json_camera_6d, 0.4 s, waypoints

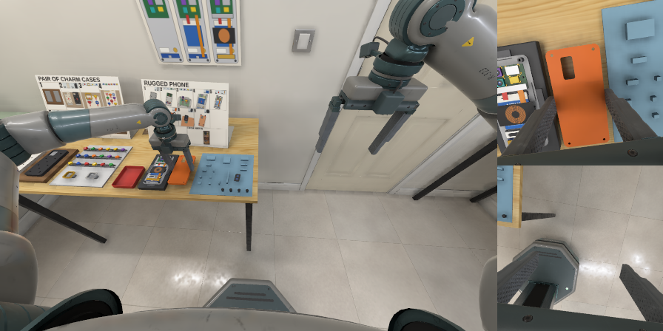R 255 -47 431, 0 66 75, 100 4 -3, 128. L -287 8 714, 0 67 75, 100 4 -3, 75. Base. Camera 1380, 0 -66 -75
{"right": {"position": [0.255, -0.047, 0.431], "rotation": [0.050, -0.747, 0.663, 0.999, 0.039, -0.031], "gripper": 0.128}, "left": {"position": [-0.287, 0.008, 0.714], "rotation": [0.050, -0.745, 0.666, 0.999, 0.038, -0.034], "gripper": 0.075}, "base": [0.000, 0.000, 0.000]}

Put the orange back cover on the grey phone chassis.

{"right": {"position": [0.255, -0.047, 0.431], "rotation": [0.050, -0.747, 0.663, 0.999, 0.039, -0.031], "gripper": 0.128}, "left": {"position": [-0.326, -0.008, 0.699], "rotation": [0.050, -0.745, 0.665, 0.999, 0.038, -0.034], "gripper": 0.071}, "base": [0.000, 0.000, 0.000]}
